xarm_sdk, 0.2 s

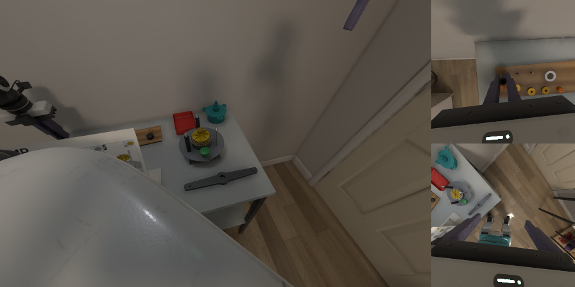R 439 -31 1335, 0 0 -100, 0 -100 0, 128. L 115 853 917, 10 14 -98, 83 -56 0, 17. Base. Head 35 48. Camera 135 45 1364, 55 38 -74, 57 -82 0
right.set_servo_cartesian([439.1, -30.7, 1335.1, 180.0, 0.0, 0.0])
right.set_gripper_position(850)
left.set_servo_cartesian([115.0, 852.6, 917.4, 179.8, -10.1, 56.1])
left.set_gripper_position(112)
base.move(0.0, 0.0, 0.0)
head.move(34.9, 48.0)

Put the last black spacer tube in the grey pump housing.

right.set_servo_cartesian([439.1, -30.8, 1335.1, 180.0, 0.0, 0.0])
left.set_servo_cartesian([118.5, 846.4, 933.5, 179.9, -9.9, 56.1])
left.set_gripper_position(59)
